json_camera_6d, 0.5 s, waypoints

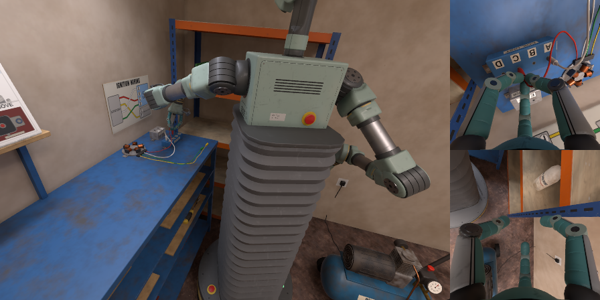R 464 114 1099, -37 42 83, 69 -47 54, 59, tips 0 -38 146, 32 19 147, -32 19 147. L -315 -134 1202, -28 92 28, 4 31 -95, 3, tips 0 9 147, 10 -5 146, -7 -5 147. Base. Camera 1427, 9 -87 -48
{"right": {"position": [0.464, 0.114, 1.099], "rotation": [-0.620, -0.776, 0.116, 0.693, -0.472, 0.545], "gripper": 0.059, "thumb": [0.000, -0.038, 0.146], "index": [0.032, 0.019, 0.147], "middle": [-0.032, 0.019, 0.147]}, "left": {"position": [-0.315, -0.134, 1.202], "rotation": [0.960, 0.252, 0.124, 0.042, 0.307, -0.951], "gripper": 0.003, "thumb": [0.000, 0.009, 0.147], "index": [0.010, -0.005, 0.146], "middle": [-0.007, -0.005, 0.147]}, "base": [0.000, 0.000, 0.000]}

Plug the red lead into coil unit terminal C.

{"right": {"position": [0.465, 0.114, 1.099], "rotation": [-0.620, -0.776, 0.116, 0.693, -0.472, 0.544], "gripper": 0.060, "thumb": [0.000, -0.038, 0.147], "index": [0.032, 0.019, 0.147], "middle": [-0.033, 0.019, 0.147]}, "left": {"position": [-0.315, -0.129, 1.205], "rotation": [0.960, 0.252, 0.123, 0.041, 0.307, -0.951], "gripper": 0.000, "thumb": [0.000, 0.008, 0.146], "index": [0.009, -0.005, 0.145], "middle": [-0.005, -0.003, 0.145]}, "base": [0.000, 0.000, 0.000]}
